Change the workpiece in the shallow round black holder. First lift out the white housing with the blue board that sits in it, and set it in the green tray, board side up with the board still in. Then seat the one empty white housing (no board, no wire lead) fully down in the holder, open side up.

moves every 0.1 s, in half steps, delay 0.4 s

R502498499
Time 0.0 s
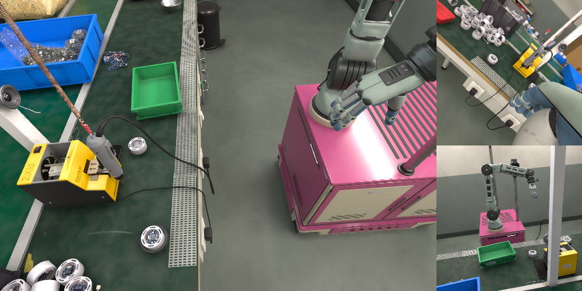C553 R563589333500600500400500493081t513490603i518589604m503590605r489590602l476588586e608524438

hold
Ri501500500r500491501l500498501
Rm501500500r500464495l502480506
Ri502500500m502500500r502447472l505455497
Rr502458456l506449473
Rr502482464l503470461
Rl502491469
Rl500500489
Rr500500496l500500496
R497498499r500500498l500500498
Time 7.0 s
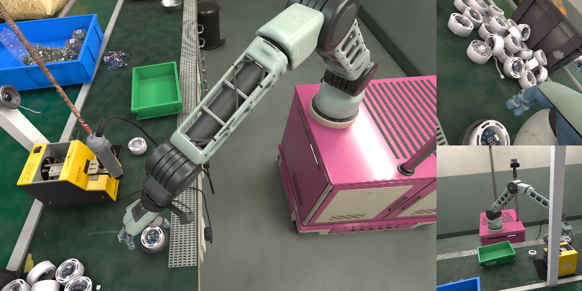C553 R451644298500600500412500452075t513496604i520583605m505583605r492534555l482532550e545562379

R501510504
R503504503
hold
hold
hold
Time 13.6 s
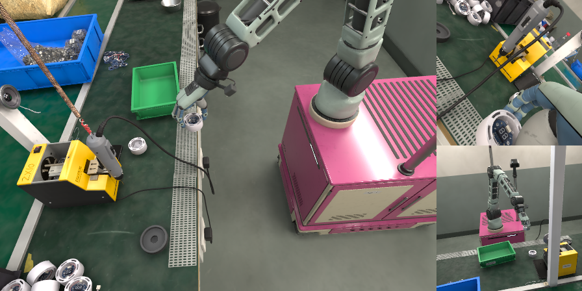C553 R473626376500600500405500469046t512510604i520569605m505568605r491535547l482535543e580529424

R467500583500506500500
R460500581501506502500
R453500578501504502500
R445500574500504500500
R440500567500504500500
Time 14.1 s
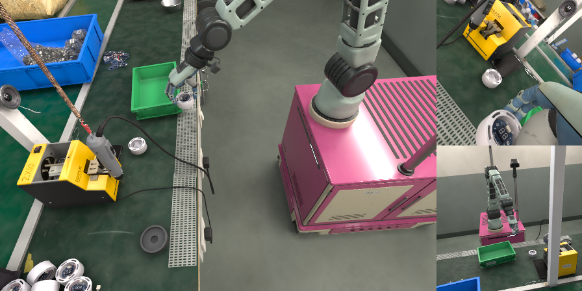C553 R464627399501600500403500474046t512510604i520569605m505568605r491535547l482535543e576529431

R437502564500504500500
R439506557500504500500
R444514553501504502500
R448524552t502519497r500501500
R457530540500502500500
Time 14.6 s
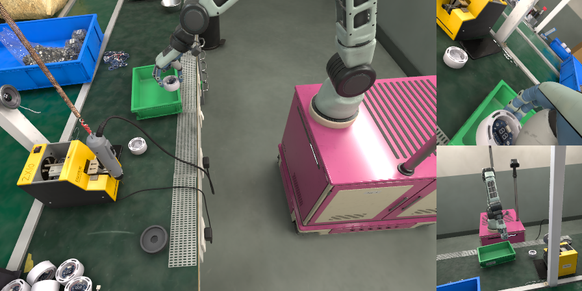C553 R449627419500600500402500478046t512510604i520569605m505568605r491535547l482535543e564533437

R465530529500502500500
R476522517
R485512512
hold
R500498500
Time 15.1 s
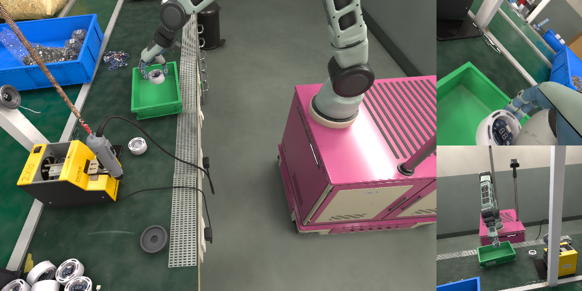C553 R434634432501600500402500480046t513510604i520569605m505568605r491536547l482535543e551539443

hold
R502498499
hold
hold
hold
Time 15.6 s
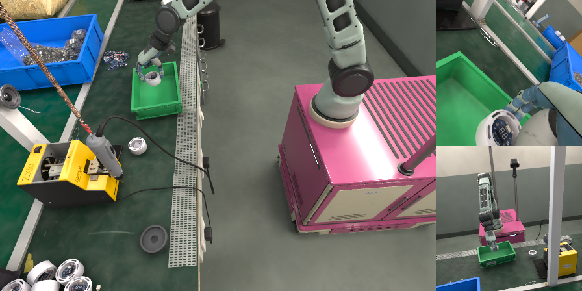C553 R431637434500600500402500481046t513510604i520569605m505568605r491536547l482535543e549541444

R501498497
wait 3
R502500499
R502504499
R502508499
R503510501
R504510501
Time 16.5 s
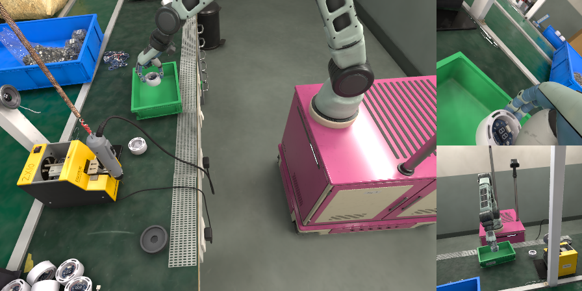C553 R431637434500600500402500481046t513510604i520569605m505568605r491536547l482535543e548541443

R506510498
R506510498
R504510499
R502508499
R502508499
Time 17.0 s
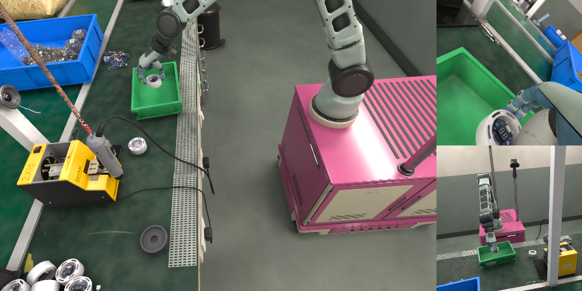C553 R432640434500600500402500481046t513510604i520569605m505568605r491536547l482535543e547541444

R503508501
R502508499
R502510499
R503510501
R503508501
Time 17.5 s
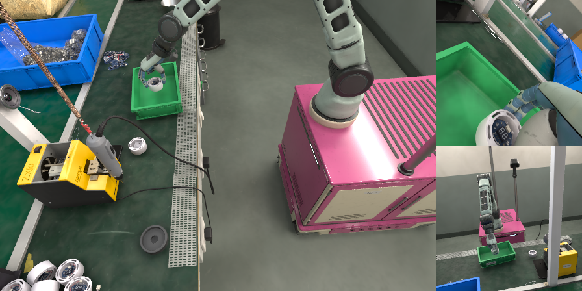C553 R432643434500600500402500481046t513510604i520569605m505568605r491536547l482535543e546542445

R502508499
R502508499
R501508502
R501508502
R503510501
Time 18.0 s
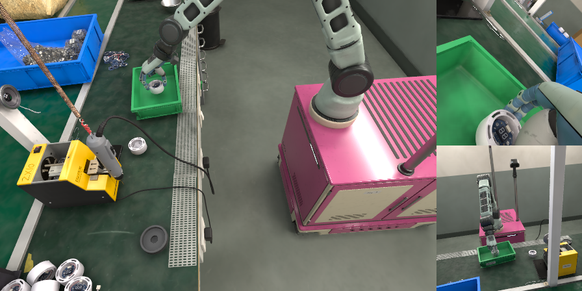C553 R432647434500600500402500481046t513510604i520569605m505568605r491536547l482535543e545543445

R502508499
R504504499
R504502499
R504500499
R501502497
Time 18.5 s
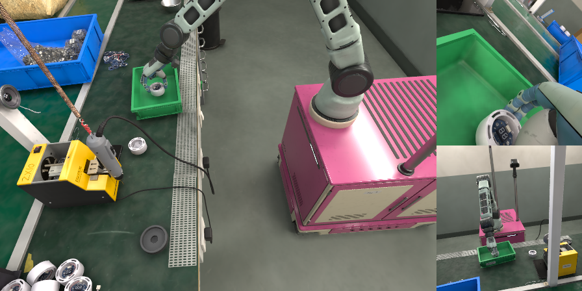C553 R432650435500600500402500481046t513510604i520569605m505568605r491536547l482535543e544544446

R499502498
R500502500
R502502499
R502502499
R502498499
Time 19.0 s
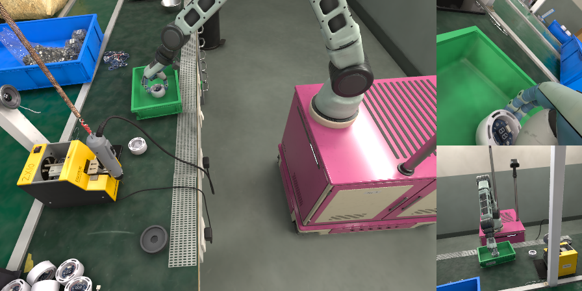C553 R432651435500600500402500481046t513510604i520569605m505568605r491536547l482535543e543544446

hold
hold
hold
hold
hold
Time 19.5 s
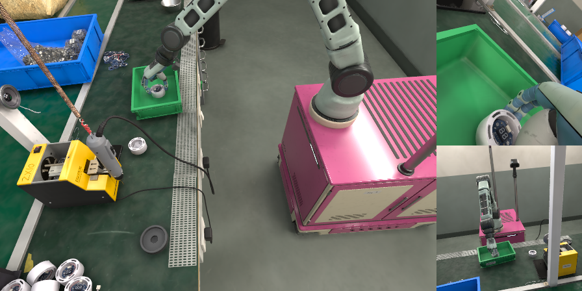C553 R432651435500600500402500481046t513510604i520569605m505568605r491536547l482535543e543544446

Rt501518497i500490499m500491499
Rt501509500i500495500m500496500
Rt500499500i499500500m500501500
Rt500498500i499502500m500501500
R503498497t500498500i500503500m500503500
Rt500497500i500504500m500504500
Rt500492500i500508500m500508500r500499502l500500501
Rt500490500i500509500m500510500r500499503l500499502
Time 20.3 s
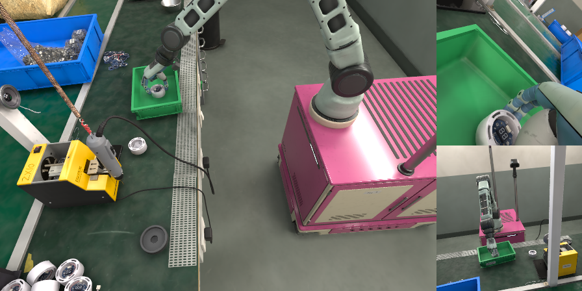C553 R432651435500600500402500481050t513508605i520571605m505570605r491536547l482535543e543544446

Rr500498504l501498505
Rr500499505
hold
Rr500501503
Rr500500502l500500501
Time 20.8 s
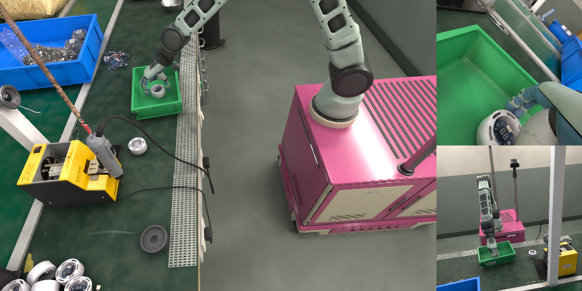C553 R432652434500600500402500481070t513498605i520581605m505581605r491535550l482533545e543544446

Rl500500501
Rl500500502
Rr500500501
R500494500
R500488500
R502476499
R502466499
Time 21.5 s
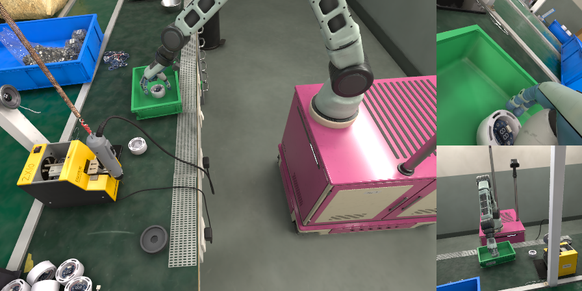C553 R432651434500600500402500481072t513497605i520582605m505582605r491534555l482533549e543544446

R501454496
R501444491500498500500
R500440477500494500500
R498446458500490500500
R497460442500488500500
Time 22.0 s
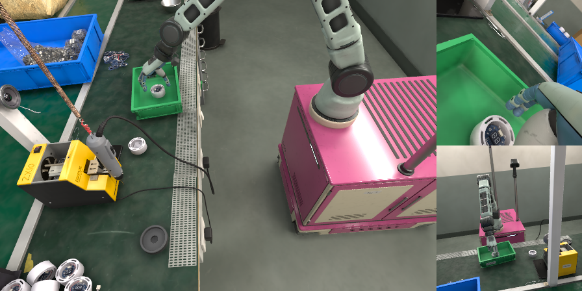C553 R432646434500600500402500481072t513497605i520582605m505582605r491534556l482533550e545543445

R497474436500486500500
R495484430500486500500
R496490427500486500500
R496494425500486500500
R496498427500486500500
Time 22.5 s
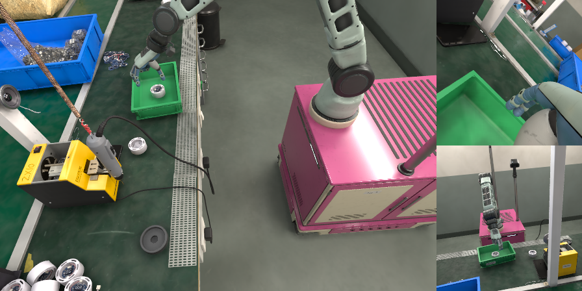C553 R431633424500600500404500473072t513497605i520582605m505582605r491534556l482533550e549540442

R495498424498486501500
R496498425498486501500
R494500426500488500500
R493504430500488500500
R494508432500488500500
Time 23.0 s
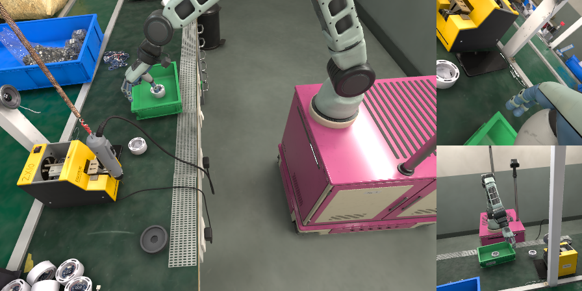C553 R430632404500600500408500460072t513497605i520582605m505582605r491534556l482533550e546542436

R497510436501490502500
R500516439501492502500
R502520444500494500500
R502524455500496500500
R500528464
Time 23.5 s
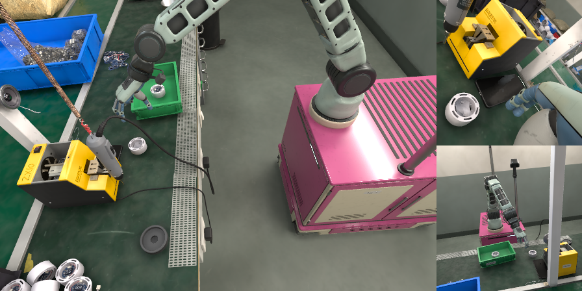C553 R428634385500600500414500450072t513497605i520582605m505582605r491534556l482533550e541546430

R500524475498498501500
R499516485
R501506496
hold
R502496499
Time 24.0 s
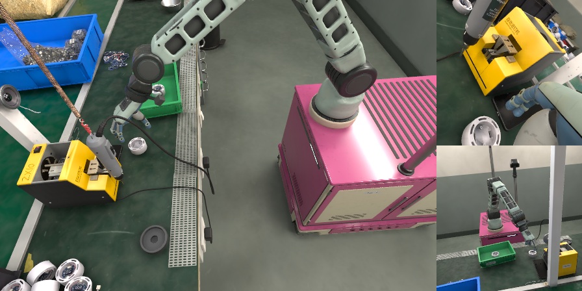C553 R427641372500600500416500446072t513497605i520582605m505582605r491534556l482533550e536550424

hold
R502498499
R502502499
R500506500
R498514501
R496524501
R496530501
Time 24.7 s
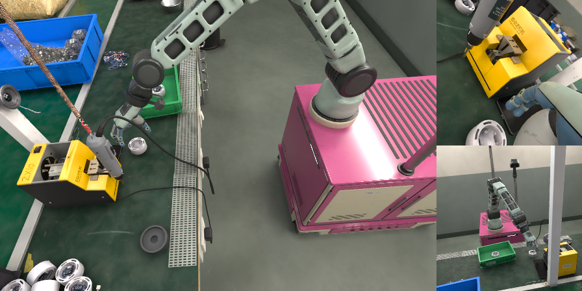C553 R427642370500600500416500446072t513497605i520582605m505582605r491534556l482533550e535551423

R496530501
R498524501
R498516501
R500508500
R502502499
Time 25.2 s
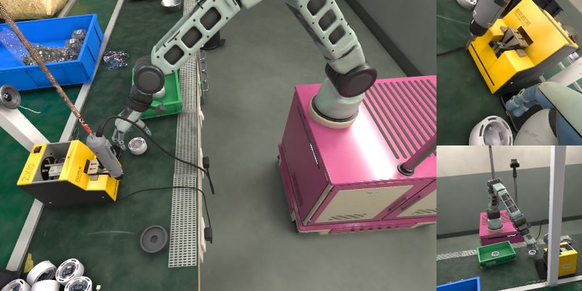C553 R426648371500600500416500446072t513497605i520582605m505582605r491534556l482533550e532553423

hold
hold
Rt500501500m500499500
Rt500505500i500495500m500495500
hold
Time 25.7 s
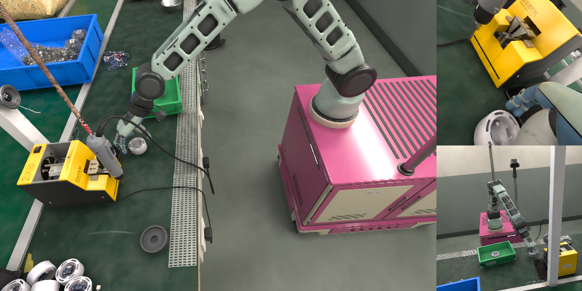C553 R426652371500600500416500446072t513497605i520582605m505582605r491534556l482533550e530555423

Rt500504500i500496500m500495500
Rt500504500i500496500m500495500
Rt500504500i500495500m500495500
Rt500504500m500495500
Rt500504500i500495500m500495500
Rt500504500i500495500m500495500
Rt500504500i500495500m500495500
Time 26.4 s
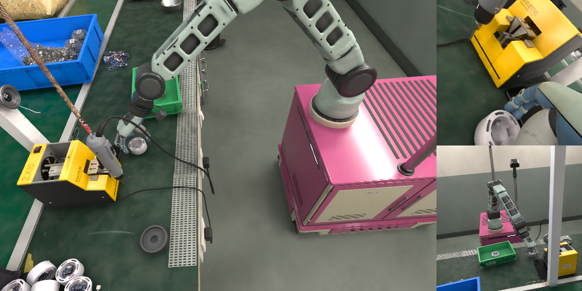C553 R426652371500600500416500446060t513502605i520576605m505575605r491534556l482533550e530555423

Rt500499500i500500499m500495500
Rt500505500i500498500m500498500
Rt500513499i500495500m500496499r500500498l500500498
Rt501520498i499492500m500493498l501500498
Ri499492499r500500498
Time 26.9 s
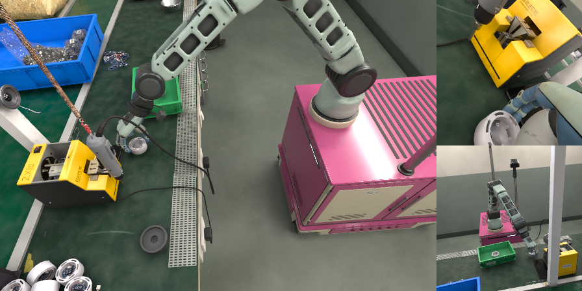C553 R426652371500600500416500446049t513507605i520569605m505568606r491534556l482533550e530555423

Rt501520497i499489498m500490497r500500498l501501498
Rr500500498
Ri499490499m500490498r500500498l500500498
Rr500500498l500500498
hold
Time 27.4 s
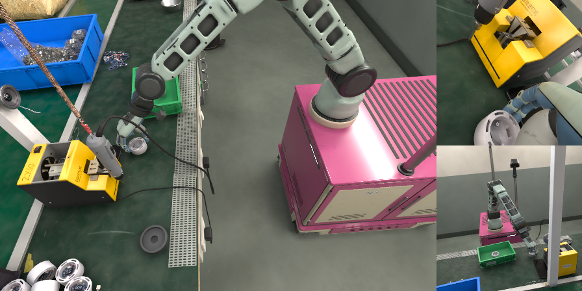C553 R426652371500600500416500446046t513509605i520569605m505567605r492534554l482533548e530555423

R500492500r500500498l500500498
R500486500
R502474499i499489499r500501498l500501498
R504460501
R515450506
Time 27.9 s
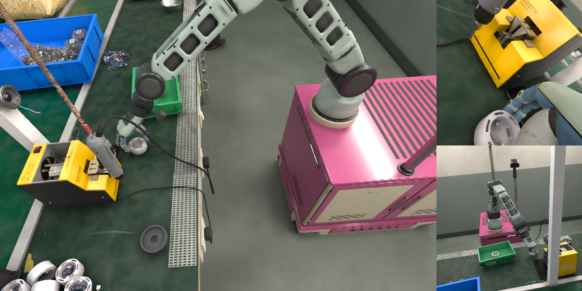C553 R426652371500600500416500446046t513509604i520568605m505567605r492534551l482533545e530555423

R529446509r500501499l500501500
R544450512
R559456518
R567462517
R573468509
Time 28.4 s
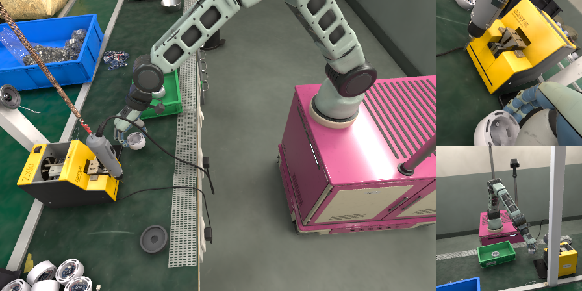C553 R427643371500600500416500446046t513509604i520568605m505567605r492535548l482534543e536550424

R578476501
R583480501500502500500
R586484498
R584486492502502499500
R578488480
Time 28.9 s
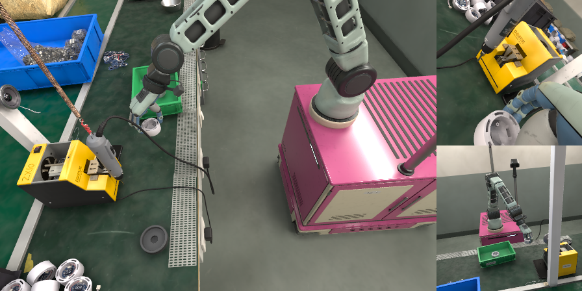C553 R442634375500600500416500446046t513509604i520568605m505567605r492536548l482535543e549541428

R569488461500502500500
R558490446
R548494435
R537498430499502498500
R527496425
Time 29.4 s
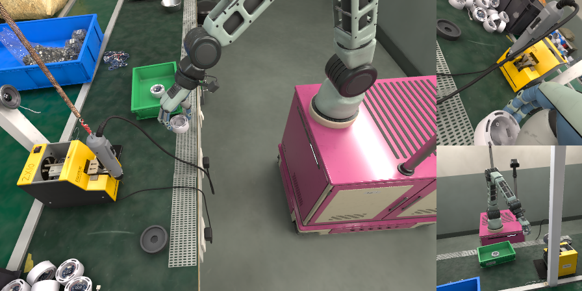C553 R464630372500600500415500447046t513509604i520568605m505567605r492536548l482535543e568532427

R515496421
R506498418
R496500419501502502500
R487500418
R485504419
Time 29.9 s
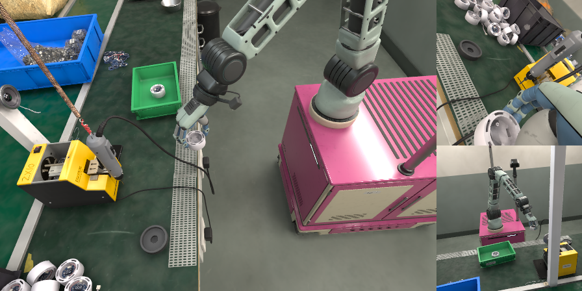C553 R476629355500600500414500448046t513509604i520568605m505567605r492536548l482535543e574531419

R483508419500502500500
R479512420
R471510428
R466510431498502501500
R461510435
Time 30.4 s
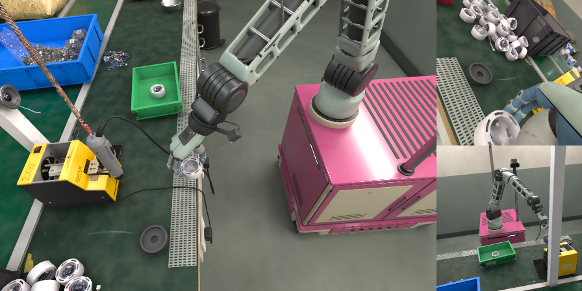C553 R473630330500600500414500449046t513509604i520568605m505567605r492536548l482535543e568538402

R456510441
R453512449500502500500t502520497r500501499
R455522456
R460532463
R468534473499500503500
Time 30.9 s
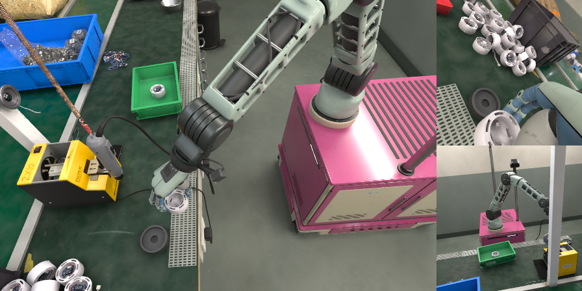C553 R465633312500600500413500451046t513509604i520568605m505567605r492536548l482535543e560546390

R476534479
R484526484
R491516492
R497508497
R500502500
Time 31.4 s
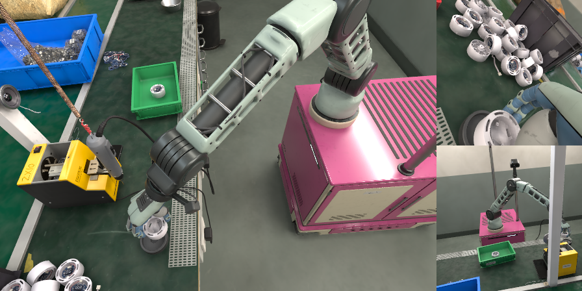C553 R453641301500600500413500452046t513509604i520568605m505567605r492537547l482535543e549558380

hold
hold
hold
hold
hold
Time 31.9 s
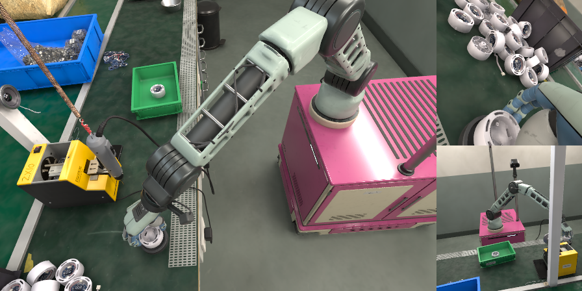C553 R451646298500600500413500452046t513509604i520568605m505567605r492537547l482535543e547562377

R501496504
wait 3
R502498499
R501502497
R501504497
R502506499
R503506501
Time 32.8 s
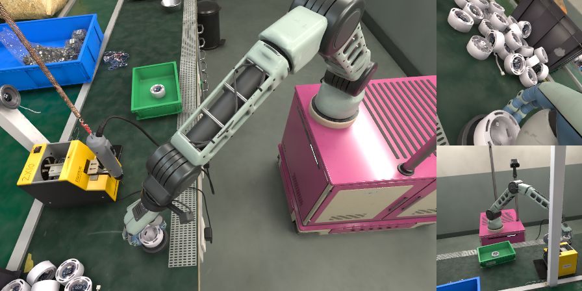C553 R451646299500600500413500452046t513509604i520568605m505567605r492537547l482535543e547562377

R503508501
R501508502
R501506502
R501504502
R500502500
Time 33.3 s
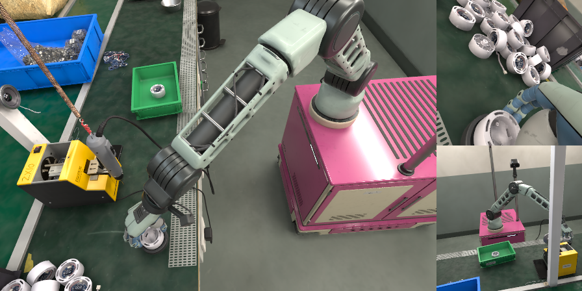C553 R451648298500600500413500451046t513509604i520568605m505567605r492537547l482535543e546563377

R502502499
R502504499
R502504499
R503496501
hold
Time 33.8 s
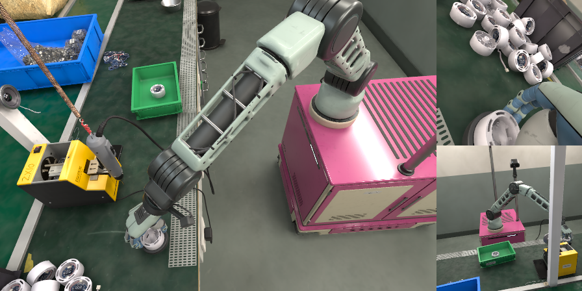C553 R450650298500600500413500452046t513508604i520568605m505566605r492537547l482535543e546563376

hold
hold
hold
hold
hold
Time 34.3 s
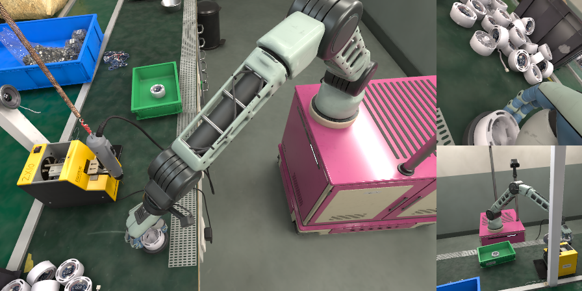C553 R451650298500600500413500452046t513509604i520568605m505567606r492537547l482535543e546563376

R501498502
hold
R499498504
Rt500520498m501491498
R501498502
R502498499
R502500499
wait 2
